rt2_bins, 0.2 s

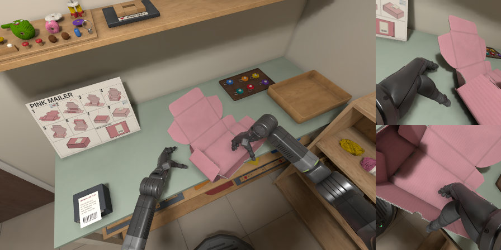R 496 -202 856, -37 -8 -93, 84 40 -37, 96, tips 15 -12 123, 21 101 125, 4 98 125, -13 101 122, -27 98 106. L 562 96 861, 20 -77 -60, -97 -25 0, 96, tips 15 10 124, 21 -102 125, 4 -104 126, -12 -105 122, -28 -102 103. Base. Camera 169 130 1640, 58 -13 -80, -28 -96 -4

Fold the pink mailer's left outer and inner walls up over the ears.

0 129 128 128 128 128 128 46 128 130 128 128 126 128 128 127 128 128 125 128 129 126 130 128 128 128 128 128 128 0 128 128 128 128 128 128 128 128 128 128 128 128 128 128 128 128 128 128
